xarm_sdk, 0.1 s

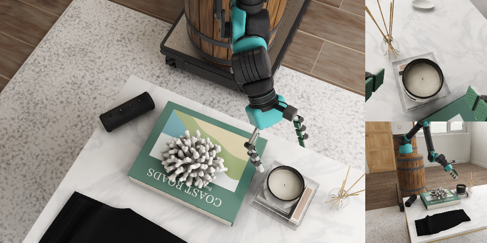R 825 388 209, 38 57 -73, 83 -56 0, 116. Camera 1230 372 1166, -36 -24 -90, -45 89 -5
arm.set_servo_cartesian([824.8, 387.8, 208.7, 180.0, -43.0, 56.0])
arm.set_gripper_position(847)

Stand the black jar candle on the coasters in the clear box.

finish()
